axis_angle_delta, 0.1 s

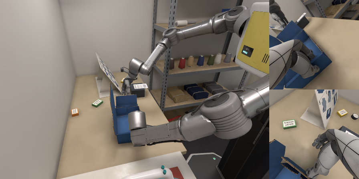R 703 -302 127, 16 44 -88, 25 -88 -39, 73, tips 11 4 133, 25 93 136, 7 93 135, -11 93 132. L 644 12 51, 7 0 -100, 6 100 1, 3, tips 17 -39 134, 25 -59 136, 5 -57 134, -11 -55 131. Base. Camera 691 599 700, -5 -86 -51, -100 6 0

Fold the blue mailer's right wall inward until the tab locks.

right position: -0.1 2.3 0.2; rotation: -0.97 -0.17 -0.20 2.5; gripper: 7.1; thumb: 0.0 0.3 0.0; index: 0.0 0.0 0.0; middle: 0.0 0.0 0.0; ring: 0.0 0.0 0.0
left position: 0.0 -0.1 -0.7; rotation: -0.54 0.66 -0.53 0.1; gripper: 0.0; thumb: 0.5 -4.0 -2.0; index: -0.5 2.4 -1.2; middle: 0.0 0.9 -0.4; ring: 0.0 0.5 -0.2
base: 0.0 0.0 0.0
